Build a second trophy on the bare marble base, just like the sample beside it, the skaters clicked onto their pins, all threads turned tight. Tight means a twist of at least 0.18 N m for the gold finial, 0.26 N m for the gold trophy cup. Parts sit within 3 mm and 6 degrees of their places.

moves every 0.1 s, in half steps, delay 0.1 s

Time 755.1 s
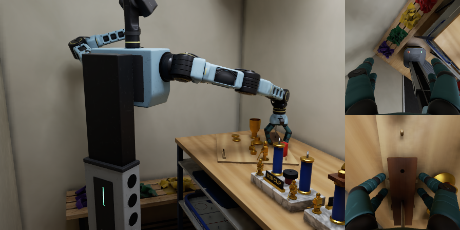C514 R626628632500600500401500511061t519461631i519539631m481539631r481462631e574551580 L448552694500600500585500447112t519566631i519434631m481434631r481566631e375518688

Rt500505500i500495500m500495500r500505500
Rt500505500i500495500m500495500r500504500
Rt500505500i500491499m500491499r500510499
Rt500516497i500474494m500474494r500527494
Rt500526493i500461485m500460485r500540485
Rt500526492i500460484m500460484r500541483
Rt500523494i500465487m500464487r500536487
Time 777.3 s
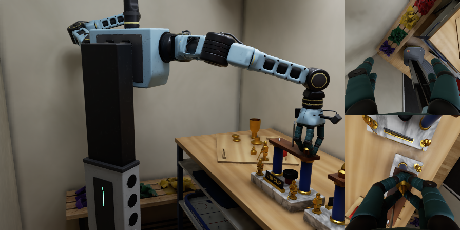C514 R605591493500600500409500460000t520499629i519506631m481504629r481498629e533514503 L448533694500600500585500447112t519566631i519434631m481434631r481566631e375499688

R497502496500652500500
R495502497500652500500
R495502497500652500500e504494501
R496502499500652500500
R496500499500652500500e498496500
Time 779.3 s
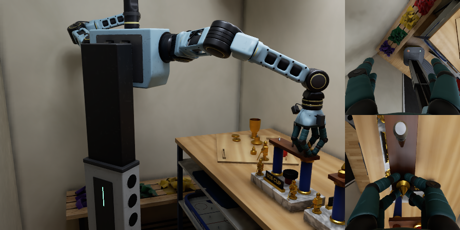C514 R605591492500600500596500527012t519486631i519514631m481514631r481486631e535506504 L448533694500600500585500447112t519566631i519434631m481434631r481566631e375499688

Ri500502500m500502500r500498500
R498500500500496500500
R498500500500476500500m500499500
R498500500500448500500e495512497
R498498500500410500500
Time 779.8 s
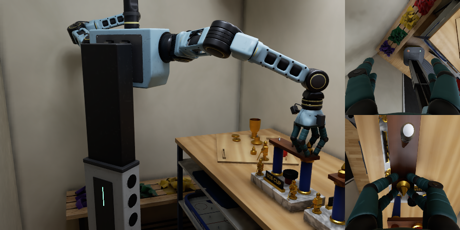C514 R605592492500600500592500538015t519485631i519516631m481516631r481484631e535507504 L448533694500600500585500447112t519566631i519434631m481434631r481566631e375499688

R498498500500380500500
R498496500500360500500e497514496
R498498500500352500500
R498498500500348500500e495516497
R498498498500348500500
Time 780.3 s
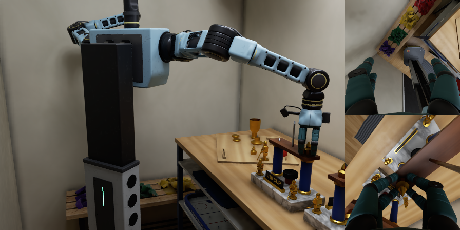C514 R605591493500600500523500597015t519485631i519516631m481516631r481484631e534510504 L448533694500600500585500447112t519566631i519434631m481434631r481566631e375499688

R498498500500348500500e493516497
R498498500500348498500
R498498500500348498500
R498498500498348498500e495512497
R498498500498348500500
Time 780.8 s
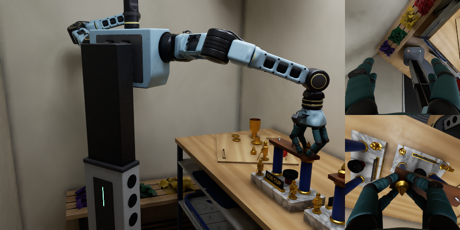C514 R605591492500600500424500565015t519485631i519516631m481516631r481484631e533512503 L448533694500600500585500447112t519566631i519434631m481434631r481566631e375499688

R498498500498348500500
R498498500500348500500e496506499
R498498500500348500500
R496498501500348500500e495510497
R496498499500348500500
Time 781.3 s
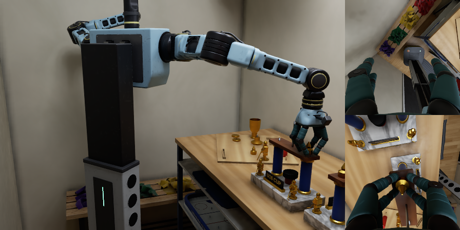C514 R605591493500600500407500463015t519485631i519516631m481516631r481484631e532514503 L448533694500600500585500447112t519566631i519434631m481434631r481566631e375499688

R498498498500348500500
R498498498500348500500e496512501
R498498500500348500500
R498498500502348500500
R498498500502348500500
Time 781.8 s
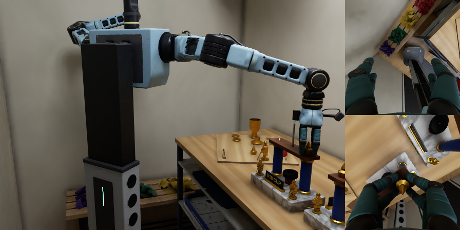C514 R605591493500600500490500401015t519485631i519516631m481516631r481484631e532515503 L448533694500600500585500447112t519566631i519434631m481434631r481566631e375499688

R498498500500348500500e500508500
R498498500500348498500
R498498500500352500500
R498498500500374500500
R498498500500400500500e500508500
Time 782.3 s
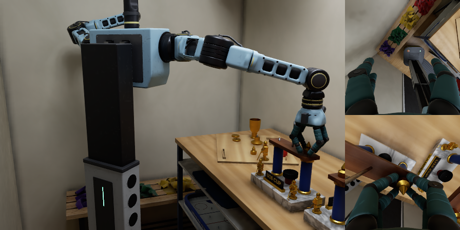C514 R605591493500600500581500442015t519485631i519516631m481516631r481484631e532516503 L448533694500600500585500447112t519566631i519434631m481434631r481566631e375499688

R498498500500438500500
hold
hold
hold
hold
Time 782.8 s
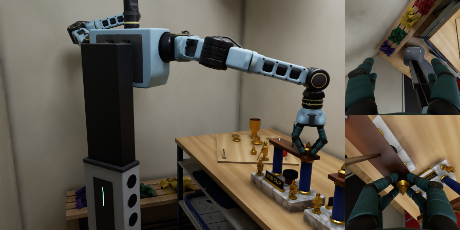C514 R605591493500600500594500466015t519485631i519516631m481516631r481484631e531517503 L448533694500600500585500447112t519566631i519434631m481434631r481566631e375499688

R498498498
Rt500504500i500495500m500495500r500504500
hold
Rt500504500m500495500r500504500
R498498500t500505500i500495500m500495500r500504500
Ri500495500m500495500r500504500
Rt500505500i500495500m500495500r500504500
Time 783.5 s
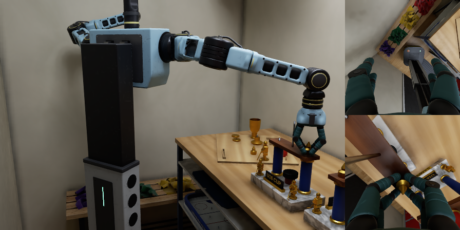C514 R605591492500600500594500466003t519491631i519510631m481509631r481489631e532517503 L448533694500600500585500447112t519566631i519434631m481434631r481566631e375499688

Rt500505500i500495500m500495500r500504500
Rr500504500
Rr500504500
Rt500504498i500493497m500493497r500506498
Rt500510495i500484492m500484492r500514493
Rt500515492i500476487m500476487r500521488
R498498500500504500500t500515492i500476486m500476486r500522487
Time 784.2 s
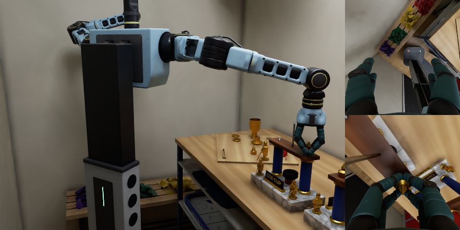C514 R605591492500600500594500466000t519495631i519507632m481505631r481494631e532517503 L448533694500600500585500447112t519566631i519434631m481434631r481566631e375499688

R498498500500524500500m500479487r500520488
R496496501500552500500m500481488
R496496501500590498500
R496498501500620498500t499509495i500481489m500484490r500516491e496496499
R498498500500640498500t499510495i500480489m500483490
